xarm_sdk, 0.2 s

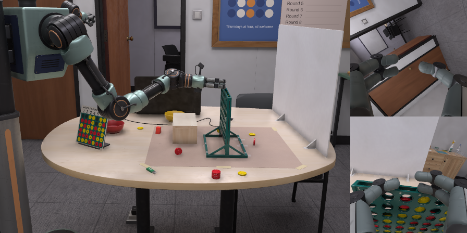R 690 -442 273, 66 -75 -9, -72 -66 22, 25, tips 0 -23 130, 12 17 129, -12 22 131. L 603 462 487, 76 50 -42, -57 19 -80, 32, tips 0 25 130, 12 -24 131, -12 -24 131. Base. Camera -554 -1341 570, 69 67 -28, 70 -72 0
right.set_servo_cartesian([690.3, -441.9, 272.6, 113.7, -76.4, 18.2])
right.set_gripper_position(171)
right.move_thumb(0.0, -22.9, 129.7)
right.move_index(11.5, 17.4, 129.3)
right.move_middle(-11.5, 21.9, 131.0)
left.set_servo_cartesian([602.8, 462.1, 487.4, -117.5, 25.4, -68.9])
left.set_gripper_position(213)
left.move_thumb(0.0, 24.9, 129.7)
left.move_index(11.5, -23.8, 130.7)
left.move_middle(-11.5, -23.9, 131.0)
base.move(0.0, 0.0, 0.0)

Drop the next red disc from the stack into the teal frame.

right.set_servo_cartesian([682.8, -436.6, 280.4, 115.2, -76.0, 16.2])
right.set_gripper_position(215)
right.move_thumb(0.0, -25.7, 129.7)
right.move_index(11.5, 23.4, 130.3)
right.move_middle(-11.5, 23.9, 131.0)
left.set_servo_cartesian([602.8, 462.3, 487.2, -117.5, 25.4, -68.9])
left.move_thumb(0.0, 25.6, 129.0)
left.move_index(11.5, -23.2, 130.6)
left.move_middle(-11.5, -23.6, 130.9)
base.move(0.1, 0.2, 0.0)
